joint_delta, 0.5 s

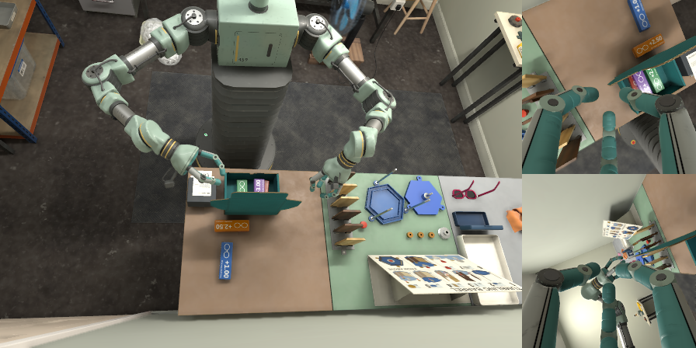R joints 77 59 -70 102 -67 35 1, 597 -158 436, 49 84 -25, -73 23 -64, 23, tips 0 -21 145, 16 9 145, -16 9 145. L joints 80 40 -62 88 -130 104 -78, 614 194 337, 28 -32 -91, -5 -95 32, 31, tips 0 23 146, 20 -12 146, -20 -12 146. Torso joints 425. Base. Camera 933 -185 1304, -36 17 -92, 9 99 14

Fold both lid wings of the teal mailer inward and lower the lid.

R263501630581634180516509t500498501i505503502m495503502 L496388484352505552641501t500500500i501500500m499499500 B500500500
